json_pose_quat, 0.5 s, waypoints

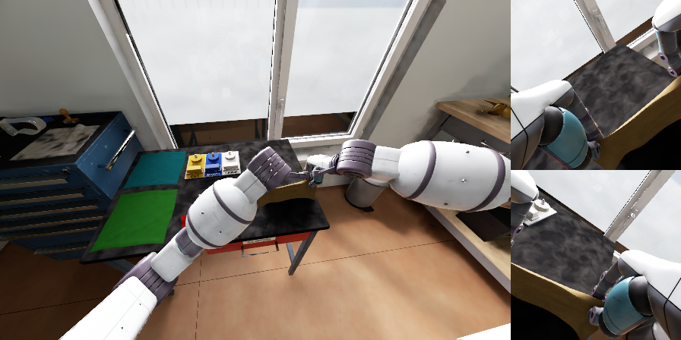R 599 -310 913, 0 0 -100, 100 -2 0, 0, tips 22 53 151, 30 72 153, 6 66 152. L 604 -121 912, 0 1 -100, -100 3 0, 0, tips 16 -48 151, 26 -63 155, 7 -68 151. Base. Head -10 45. Camera 204 -14 1427, 70 -12 -71, -17 -99 0
{"right": {"position": [0.599, -0.310, 0.913], "rotation": [0.001, 0.716, 0.699, -0.001], "gripper": 0.000, "thumb": [0.022, 0.053, 0.151], "index": [0.030, 0.072, 0.153], "middle": [0.006, 0.066, 0.152]}, "left": {"position": [0.604, -0.121, 0.912], "rotation": [0.002, -0.695, 0.719, 0.002], "gripper": 0.000, "thumb": [0.016, -0.048, 0.151], "index": [0.026, -0.063, 0.155], "middle": [0.007, -0.068, 0.151]}, "base": [0.000, 0.000, 0.000], "head": [-0.173, 0.787]}

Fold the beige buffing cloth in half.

{"right": {"position": [0.600, -0.310, 0.914], "thumb": [0.024, 0.070, 0.143], "index": [0.029, 0.061, 0.149], "middle": [0.006, 0.061, 0.150]}, "left": {"position": [0.604, -0.121, 0.913], "rotation": [0.001, -0.695, 0.719, 0.004], "thumb": [0.024, -0.068, 0.143], "index": [0.029, -0.043, 0.146], "middle": [0.007, -0.066, 0.151]}, "head": [-0.171, 0.785]}
